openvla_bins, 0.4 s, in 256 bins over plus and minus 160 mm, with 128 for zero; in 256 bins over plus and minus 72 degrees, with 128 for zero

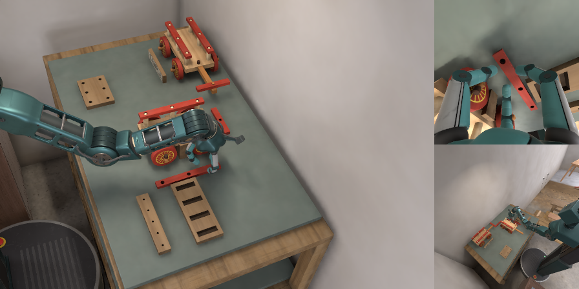R -32 54 1515, -7 65 76, -58 59 -56, 40, tips 0 -28 152, 24 14 153, -25 14 152. Base. Camera 2040, 7 -65 -76

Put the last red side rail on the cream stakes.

127 138 139 129 127 129 27 128 131 128 124 126 128 130 127 128 128 128 128
